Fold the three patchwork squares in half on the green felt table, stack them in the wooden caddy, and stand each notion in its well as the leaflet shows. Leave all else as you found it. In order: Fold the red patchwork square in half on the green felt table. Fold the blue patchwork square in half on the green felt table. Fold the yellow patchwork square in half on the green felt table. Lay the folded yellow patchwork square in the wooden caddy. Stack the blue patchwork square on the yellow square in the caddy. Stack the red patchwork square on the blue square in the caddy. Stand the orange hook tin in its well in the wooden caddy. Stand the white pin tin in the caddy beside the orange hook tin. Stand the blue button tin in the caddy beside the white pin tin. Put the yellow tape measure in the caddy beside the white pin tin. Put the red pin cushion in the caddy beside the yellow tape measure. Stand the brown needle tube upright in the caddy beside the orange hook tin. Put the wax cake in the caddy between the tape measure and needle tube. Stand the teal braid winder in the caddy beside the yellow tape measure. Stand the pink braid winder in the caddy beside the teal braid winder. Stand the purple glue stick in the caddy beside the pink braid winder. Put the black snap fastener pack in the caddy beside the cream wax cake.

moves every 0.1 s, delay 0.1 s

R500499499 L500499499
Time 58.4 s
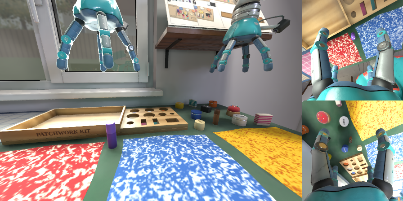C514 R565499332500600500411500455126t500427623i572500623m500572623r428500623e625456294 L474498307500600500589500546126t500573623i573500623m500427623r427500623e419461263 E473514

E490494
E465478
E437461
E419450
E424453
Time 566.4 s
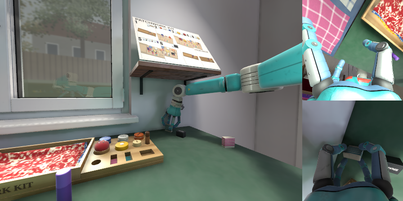C502 R528544397475594524497524403043t500472623i529500624m500528623r472500623e593485334 L398506263500600500485500599067t500540624i596500609m500460623r404500609e373468196 E464502

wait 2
Rt500505500i494500500m500495500r505500500
hold
Rt500505500i494500500r505500500
Rt500505500i494500500m500495500r505500500
Rt500505500i494500500m500495500r505500500
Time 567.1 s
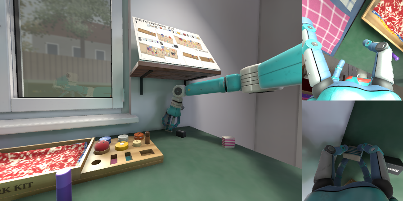C502 R528544397475594524497524403034t500477623i524500624m500524623r476500623e593485334 L398506263500600500485500599067t500540624i596500609m500460623r404500609e373468196 E464502

Rt500505500i494500500m500495500r505500500
Rt500505500i494500499m500495500r505500500
Rt500502499i497500498m500498499r502500499
Rt500507496i488500494m500489495r511500495
Rt500513492i480500489m500480489r520500489
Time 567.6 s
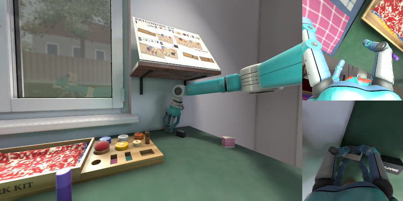C502 R528544397475594524497524403025t500482624i518500624m500520624r480500624e593485334 L398506263500600500485500599067t500540624i596500609m500460623r404500609e373468196 E464502

Rt500517491i476500486m500476486r525500486
Rt500515492r523500487
hold
hold
R500494499i478500487
R501490498
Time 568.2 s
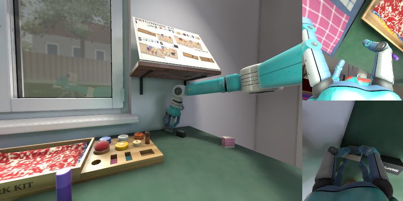C502 R528544397475594524497524403021t500484622i516500622m500518622r482500622e593485334 L398506263500600500485500599067t500540624i596500609m500460623r404500609e373468196 E464502

R501489498
R501489497
R500490494
R498490491
R497491488500501500500
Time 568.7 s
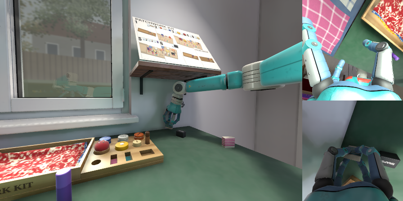C502 R528540395475594524497525403021t500484622i516500622m500518622r482500622e594483334 L398506263500600500485500599067t500540624i596500609m500460623r404500609e373468196 E464502

R496492485500502500500
R495494484499503500500
R495495484500503500500
R496497483500503500500
R496498482500504500500
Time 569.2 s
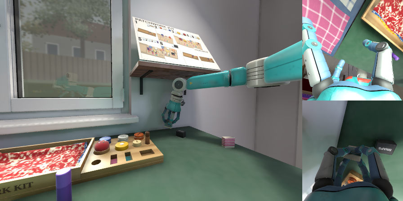C502 R525536388476594525493524403021t500484622i516500622m500518622r482500622e596481332 L398506263500600500485500599067t500540624i596500609m500460623r404500609e373468196 E464502

R496498481500504500500
R496498480500503500500
R496498480500503500500
R496498479500504500500e502494498
R495498478500504500500
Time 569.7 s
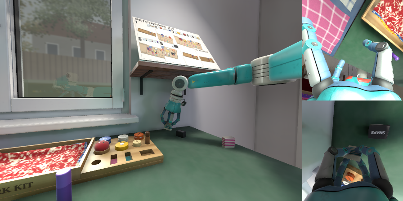C502 R523536377478594527487524404021t500484622i516500622m500518622r482500622e599479331 L398506263500600500485500599067t500540624i596500609m500460623r404500609e373468196 E464502

R495498477500504500500
R495498477499504500500
R494498477499504500500
R494498477500504500500
R494498477500504500500
